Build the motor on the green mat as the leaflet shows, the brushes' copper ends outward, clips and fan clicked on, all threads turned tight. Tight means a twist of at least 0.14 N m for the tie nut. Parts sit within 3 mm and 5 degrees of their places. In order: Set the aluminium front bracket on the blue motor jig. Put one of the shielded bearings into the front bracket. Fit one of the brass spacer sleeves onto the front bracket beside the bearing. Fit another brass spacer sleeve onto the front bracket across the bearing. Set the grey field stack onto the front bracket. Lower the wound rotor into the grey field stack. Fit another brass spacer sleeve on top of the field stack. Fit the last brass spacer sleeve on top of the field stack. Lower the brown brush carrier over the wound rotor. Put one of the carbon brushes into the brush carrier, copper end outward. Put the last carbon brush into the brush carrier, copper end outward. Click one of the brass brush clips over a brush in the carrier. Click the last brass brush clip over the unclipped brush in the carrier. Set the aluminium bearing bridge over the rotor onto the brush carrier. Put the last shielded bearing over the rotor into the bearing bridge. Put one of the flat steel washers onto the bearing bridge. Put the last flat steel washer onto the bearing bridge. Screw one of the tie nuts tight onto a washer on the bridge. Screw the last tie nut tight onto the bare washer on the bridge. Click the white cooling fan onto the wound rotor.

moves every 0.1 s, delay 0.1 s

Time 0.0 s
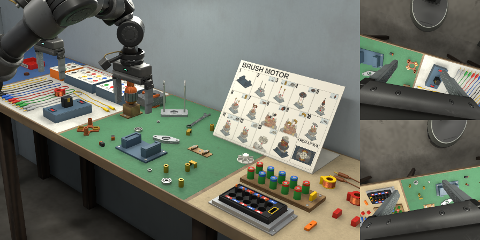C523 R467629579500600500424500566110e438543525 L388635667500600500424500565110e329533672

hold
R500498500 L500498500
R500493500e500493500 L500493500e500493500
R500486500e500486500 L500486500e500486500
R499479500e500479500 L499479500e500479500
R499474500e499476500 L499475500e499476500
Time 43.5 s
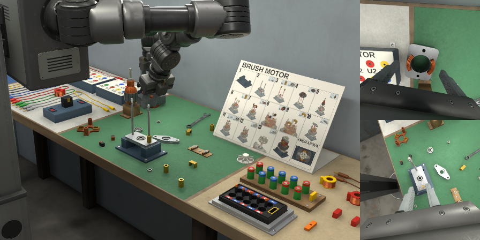C523 R474649634474590535580500560030e532561568 L470677753500600500558500419104e422579724

R518512464500518500500
R521525458500521501500e501522447
R522532456500521500500e498527443
R521540459500519500500e494532443
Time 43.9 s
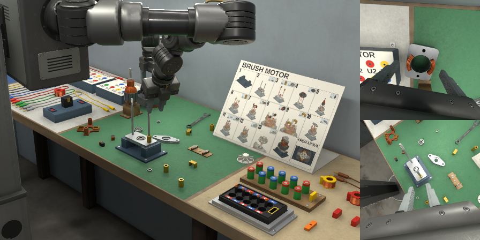C523 R481651621482590540591500541030e533564552 L470677753500600500558500419104e422579724

R517546465500517500500
R512551474499513500500
R508551483499509500500
R505544491
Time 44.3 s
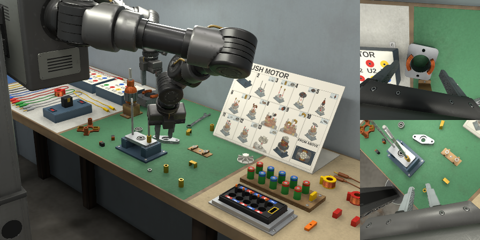C523 R488668607491590542598501518030e530578532 L470677753500600500558500419104e422579724

R503534496500502499500
R501522499
R499512500
R500504500501500500500
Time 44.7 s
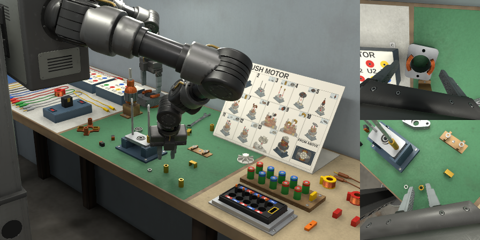C523 R489683604494591542599500514030e527588529 L471677753500600500558500419104e422579724

hold
hold
hold
hold
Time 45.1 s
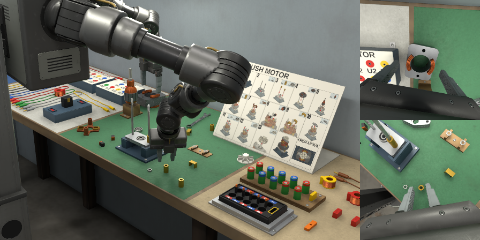C523 R489684604494590543599500514030e526589529 L470677753500600500558500419104e422579724

hold
R500504503
R500510504
R500516503
R500520501e498510507
R499518500e498510506
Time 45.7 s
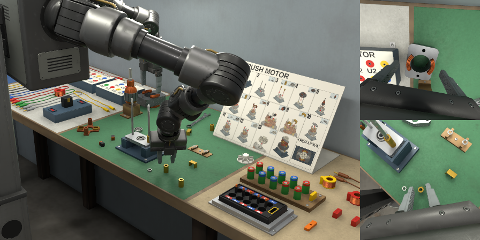C523 R490688605494590543599500514030e526592530 L470677753500600500558500419104e422579724

R499514500
R500508499
R500503500
hold
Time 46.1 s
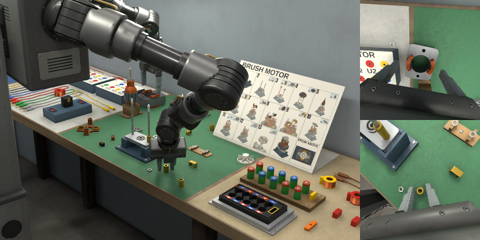C523 R489693605493590543599500514030e525595532 L471677753500600500558500419104e422579724

R500500500500500500482
hold
hold
hold
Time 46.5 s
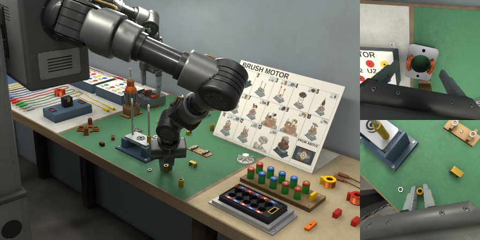C523 R489694606493590543599500514017e525595532 L470677753500600500558500419104e422579724

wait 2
R500496500500500500497
R500490500500500500497
R500478501500500500497
R499467501500500500497
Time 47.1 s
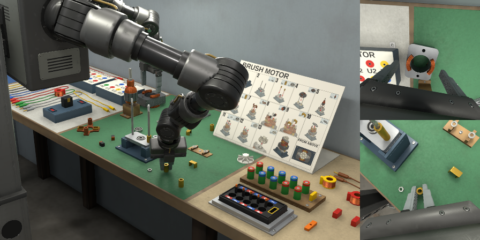C523 R490692606494590543599500514015e525594531 L470677753500600500558500419104e422579724

R500455504500501500500
R500448507500502500500
R502447514500503500500e512461517
R502451520499504500500
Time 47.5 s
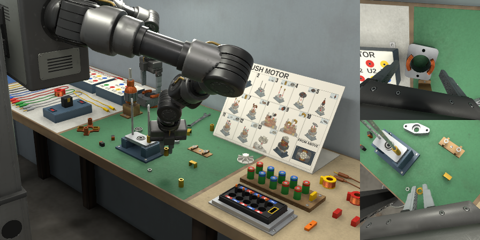C523 R490676607494590543599500513015e528584531 L470677753500600500558500419104e422579724

R503458530499506500500
R503465538500508500500
R501471545500510500500
R498475548500511500500
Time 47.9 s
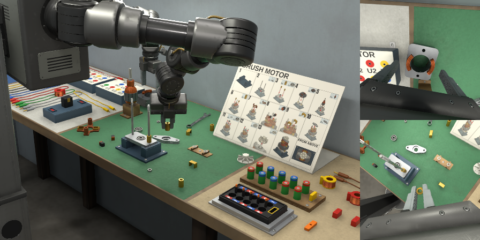C523 R491659617498590543600500505015e532571545 L470677753500600500558500419104e423579724

R489476548500513500500e494469578
R480476544500514500500e485465582
R469476537500514500500
R461477529500514500500
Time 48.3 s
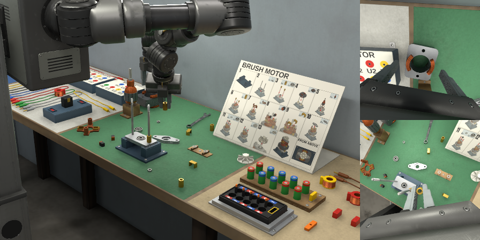C523 R487649636505590543599501488015e530559574 L471677753500600500558500419104e422579724

R454483520500513500500
R452488514500512500500
R455497509500510500500
R463503506500509500500
